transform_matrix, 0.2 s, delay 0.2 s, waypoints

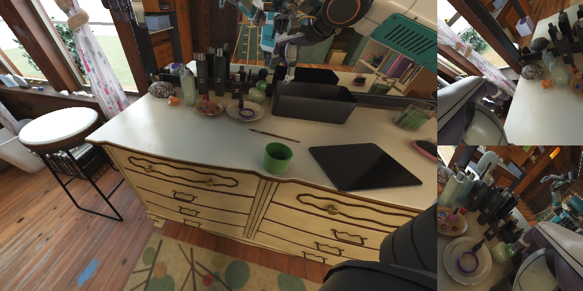R 470 -453 1105, 18 -9 -98, 94 -28 20, 50, tips 15 0 122, 15 94 121, 7 37 87, -9 31 79, -18 32 71. L 578 -105 1238, 0 0 -100, -100 0 0, 93, tips 15 10 122, 21 -103 119, 4 -105 123, -13 -106 119, -28 -102 98. Camera 132 -42 1262, 63 -37 -68, -51 -86 0
right matrix: 0.293 0.938 0.185 0.470 0.956 -0.281 -0.089 -0.453 -0.031 0.203 -0.979 1.105; gripper: 0.050; thumb: 0.015 0.000 0.122; index: 0.015 0.094 0.121; middle: 0.007 0.037 0.087; ring: -0.009 0.031 0.079; little: -0.018 0.032 0.071
left matrix: 0.000 -1.000 -0.001 0.578 -1.000 0.000 0.000 -0.105 0.000 0.001 -1.000 1.238; gripper: 0.093; thumb: 0.015 0.010 0.122; index: 0.021 -0.103 0.119; middle: 0.004 -0.105 0.123; ring: -0.013 -0.106 0.119; little: -0.028 -0.102 0.098

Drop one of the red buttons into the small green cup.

right matrix: 0.485 0.872 0.070 0.544 0.873 -0.477 -0.104 -0.418 -0.057 0.112 -0.992 1.051; gripper: 0.027; thumb: 0.016 0.018 0.107; index: 0.017 0.077 0.105; middle: 0.007 0.037 0.086; ring: -0.009 0.031 0.078; little: -0.018 0.033 0.072
left matrix: -0.001 -1.000 -0.001 0.577 -1.000 0.001 0.000 -0.105 0.000 0.001 -1.000 1.238
